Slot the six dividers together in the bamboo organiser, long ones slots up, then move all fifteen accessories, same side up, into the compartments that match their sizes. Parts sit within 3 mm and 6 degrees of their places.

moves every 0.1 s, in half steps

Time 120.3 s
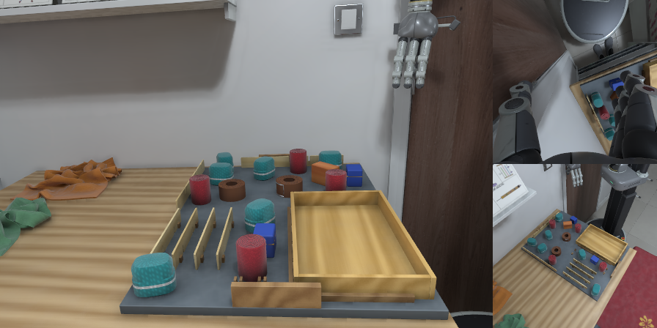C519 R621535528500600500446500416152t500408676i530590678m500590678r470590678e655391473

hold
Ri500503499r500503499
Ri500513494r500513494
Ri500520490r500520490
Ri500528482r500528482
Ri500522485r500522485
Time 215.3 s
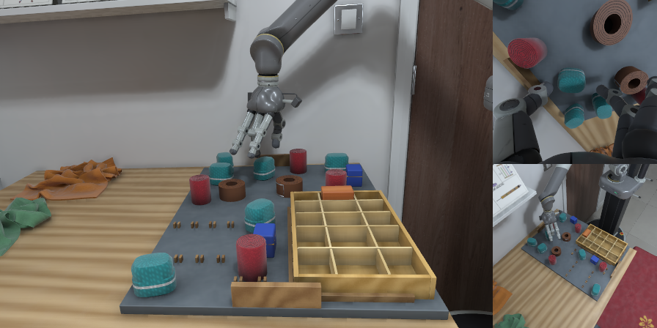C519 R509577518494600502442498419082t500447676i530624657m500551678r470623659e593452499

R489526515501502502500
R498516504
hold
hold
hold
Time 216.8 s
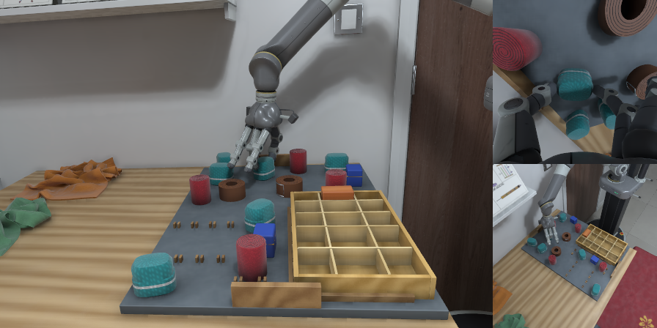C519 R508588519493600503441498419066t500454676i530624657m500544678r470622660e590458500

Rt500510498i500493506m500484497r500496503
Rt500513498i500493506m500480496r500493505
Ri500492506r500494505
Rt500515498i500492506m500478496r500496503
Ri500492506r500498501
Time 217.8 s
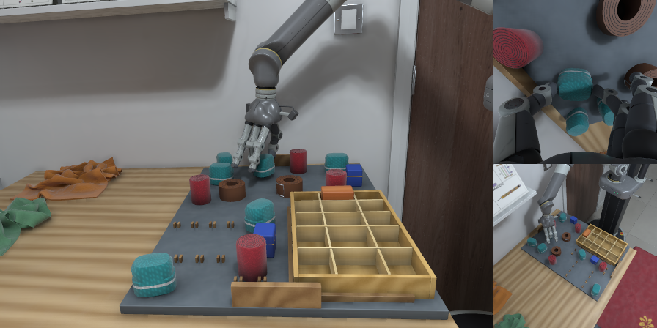C519 R508584519493600503441498419063t500456676i530603673m500542678r470603674e591456499

R507422485500504500500
R522426461500512500500
R532442434500520500500
R542462410500528500500
R549480398499536498500
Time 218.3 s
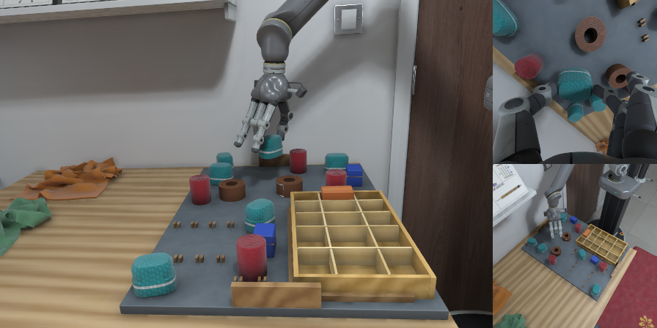C519 R514568508492600504432497427063t500456676i530599675m500542678r470602674e598439489

R554494395501540497500
R553500393501542497500
R553502393499544498500
R553502393499546498500
R553502393499546498500
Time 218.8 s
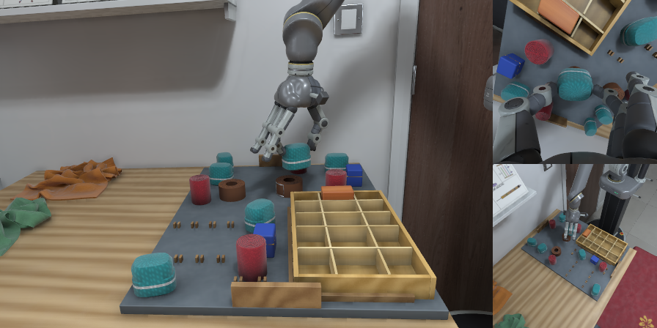C519 R530567475495600507407498464063t500456676i530599675m500542678r470602674e603427469

R553504393499546498500
R554504395500542500500
R552502396500538500500
R545502411499530498500
R536504429499522498500
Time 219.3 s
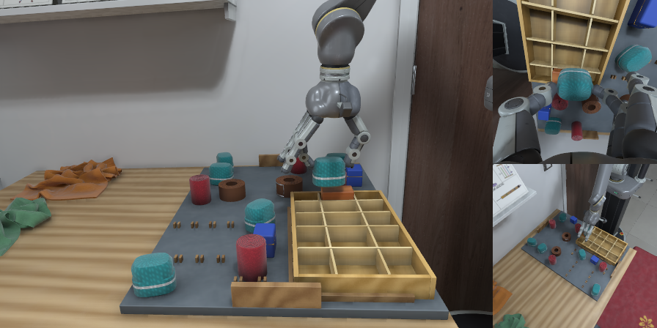C519 R544568446497600508400497502063t500456676i530599675m500542678r470602674e607422451

R523508452499512498500
R512510475499506498500
R504508492
R502504499
hold
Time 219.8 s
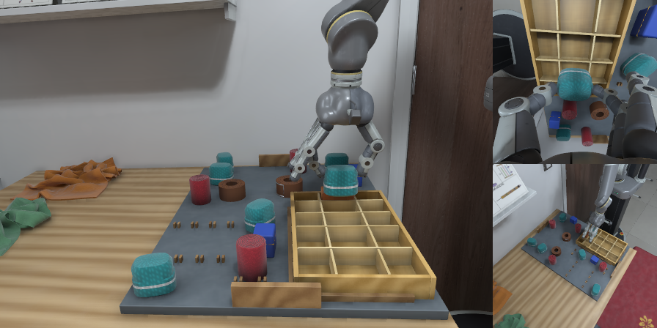C519 R547570439499600508400498509063t500456676i530599675m500542678r470602674e607422448

hold
R498510501
R499524503498500501500
R501544502
R501556502
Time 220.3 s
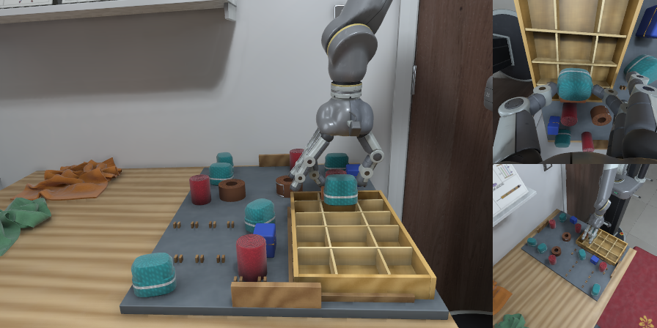C519 R547577440499600507400498509063t500456676i530599675m500542678r470602674e603425447

R500556500e461530500
R500546500
R501530502
R500516500t500511498m500483497r500505497
R499506498t500504499m500494499r500502499
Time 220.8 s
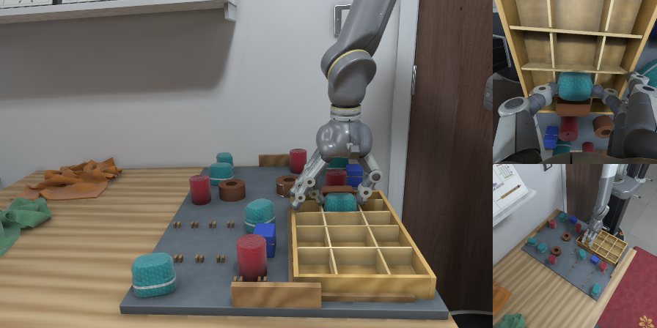C519 R547586440499600507400498509064t500456676i530599675m500542678r470602674e595431447

R500502500t500499500m500501500r500501500
Rt500498500m500502500
Rt500497500m500503500
Rt500496500m500504500r500498501
Rt500494500i500512492m500505500r500511493
Ri500519488r500516489
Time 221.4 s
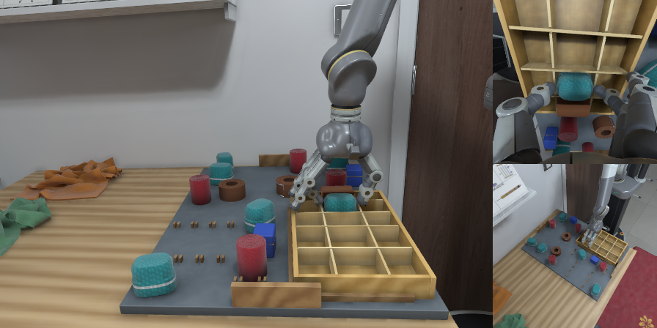C519 R547587440498600507400498509073t500451676i530601674m500548678r470603673e595432447

Rt500497500i500519487m500502500r500516489
Ri500513490r500511491
hold
Ri500505496r500505496
Ri500503497r500505496
